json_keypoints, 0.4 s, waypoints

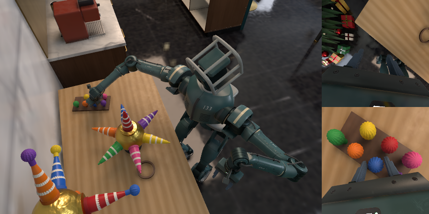R 444 -652 47, 3 -42 -91, -100 -7 0, 50. L 335 338 269, 25 0 -97, 0 -100 0, 66. Base. Camera 764 387 1334, -40 -43 -81, -72 70 -1
{"right": {"points": [440.1, -601.5, 155.4, 478.5, -649.7, 46.6, 408.7, -654.6, 46.6]}, "left": {"points": [305.1, 338.0, 385.4, 334.7, 294.4, 269.2, 335.0, 380.6, 269.0]}, "base": [0.0, 0.0, 0.000]}

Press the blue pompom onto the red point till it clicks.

{"right": {"points": [441.2, -602.6, 156.0, 469.2, -650.4, 46.4, 417.7, -653.9, 46.9]}, "left": {"points": [305.1, 337.9, 385.4, 334.7, 294.3, 269.2, 335.0, 380.6, 269.0]}}
